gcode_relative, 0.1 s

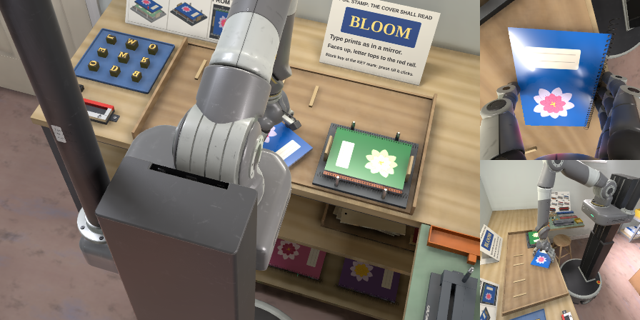R 496 37 33, 0 1 -100, -86 50 1, 150, tips 0 -88 176, 30 86 179, 0 86 178, -30 86 178. Base. Camera -469 -213 1303, 56 19 -81, 31 -95 -1

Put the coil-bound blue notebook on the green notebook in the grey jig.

G91 G1 X-1.5 Y-0.2 Z-0.1 A-0.2 B0.6 C3.9 S135.3
